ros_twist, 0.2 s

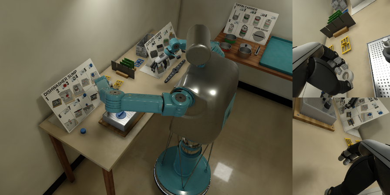R 427 -238 133, 0 0 -100, 64 77 0, 70, tips 15 4 124, 24 89 125, 6 89 125. L 574 164 125, 1 1 -100, -51 86 0, 25, tips 15 -26 125, 25 -66 126, 6 -66 125. Base. Camera -200 996 1241, 36 -60 -71, -84 -54 4

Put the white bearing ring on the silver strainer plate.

right_twist: {linear: {x: 0.000, y: 0.000, z: 0.000}, angular: {x: 0.00, y: 0.00, z: 0.00}}
right_gripper: {position: 0.070}
right_thumb: {thumb_x: 0.000, thumb_y: 0.000, thumb_z: 0.000}
right_index: {index_x: 0.000, index_y: 0.000, index_z: 0.000}
right_middle: {middle_x: 0.000, middle_y: 0.000, middle_z: 0.000}
left_twist: {linear: {x: -0.190, y: -0.084, z: 0.136}, angular: {x: 0.00, y: 0.00, z: 0.00}}
left_gripper: {position: 0.010}
left_thumb: {thumb_x: 0.000, thumb_y: -0.005, thumb_z: -0.005}
left_index: {index_x: 0.000, index_y: 0.000, index_z: 0.000}
left_middle: {middle_x: 0.000, middle_y: 0.000, middle_z: 0.000}
cmd_vel: {linear: {x: 0.000, y: 0.000}, angular: {z: 0.00}}
